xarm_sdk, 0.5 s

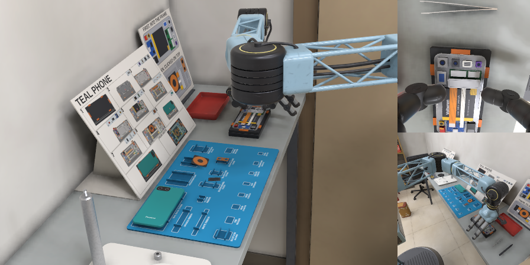R 600 -226 40, 0 -1 -100, -100 6 0, 47, tips 0 -36 158, 30 124 157, 0 34 160, -30 125 157. Camera 318 1273 759, 27 -85 -46, -96 -27 -7
arm.set_servo_cartesian([600.2, -226.4, 40.4, -179.9, -0.5, -93.3])
arm.set_gripper_position(263)
arm.move_thumb(0.0, -36.2, 158.1)
arm.move_index(30.3, 124.2, 157.1)
arm.move_middle(0.0, 34.2, 160.0)
arm.move_ring(-30.3, 124.6, 156.8)

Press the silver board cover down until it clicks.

arm.set_servo_cartesian([569.3, -228.1, 38.1, -184.6, 0.0, -93.2])
arm.set_gripper_position(265)
arm.move_thumb(0.0, -36.5, 158.2)
arm.move_index(30.3, 124.7, 156.6)
arm.move_middle(0.0, 34.4, 159.9)
arm.move_ring(-30.3, 124.1, 157.0)
